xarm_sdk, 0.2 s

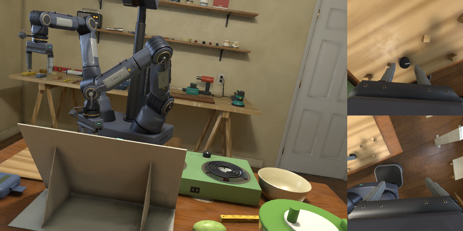R 322 -319 311, 0 0 -100, 1 -100 0, 110. L 405 44 56, 0 0 -100, -28 -96 0, 52. Base. Camera 1312 705 502, -92 -31 -25, -35 93 14
right.set_servo_cartesian([321.7, -318.9, 311.0, -179.9, 0.0, 0.5])
right.set_gripper_position(850)
left.set_servo_cartesian([405.4, 43.8, 55.9, 179.9, 0.1, -16.5])
left.set_gripper_position(401)
base.move(0.0, 0.0, 0.0)

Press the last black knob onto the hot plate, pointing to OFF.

right.set_servo_cartesian([321.8, -319.1, 310.9, -179.9, 0.0, 0.5])
left.set_servo_cartesian([404.9, 45.7, 56.2, 179.9, 0.1, -16.5])
